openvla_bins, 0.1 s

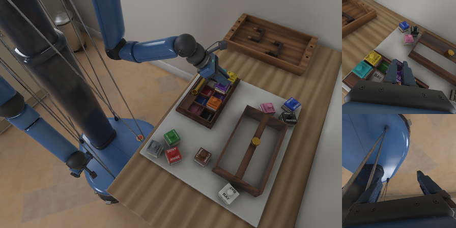R -449 267 1047, -24 35 91, -46 78 -42, 94. L 213 -136 804, 74 43 52, -13 85 -52, 17. Base. Camera 1568, -1 -52 -85

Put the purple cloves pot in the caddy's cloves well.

128 128 128 128 128 128 255 128 130 132 128 128 128 0 128 128 128
